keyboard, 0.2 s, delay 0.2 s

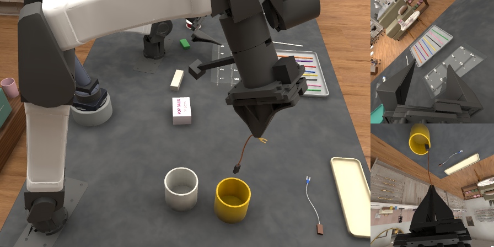R 119 405 378, 40 85 -33, 58 4 81, 2. L 119 505 852, 83 47 -31, -56 61 -56, 75. Camera 622, 1 72 70, 100 -1 0

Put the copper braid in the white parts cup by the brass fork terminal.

R> a32 s2 i1 j1 x2
